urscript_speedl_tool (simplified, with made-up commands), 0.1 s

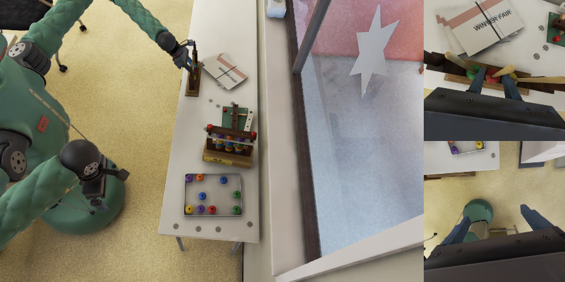R -292 836 307, 0 100 0, 10 0 -100, 110. L -68 1145 1082, 57 82 -4, -6 0 -100, 38. Base. Camera 1221, 2 87 49, 100 -3 0

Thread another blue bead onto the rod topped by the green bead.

right: speedl(in_tool([0.000, 0.000, 0.000, 0.00, 0.00, 0.00]), a=5)
right: rq_move(0)
left: speedl(in_tool([-0.001, 0.002, -0.065, 0.00, 0.00, 0.00]), a=5)
left: rq_move(167)
set_base([0.000, 0.000, 0.00])
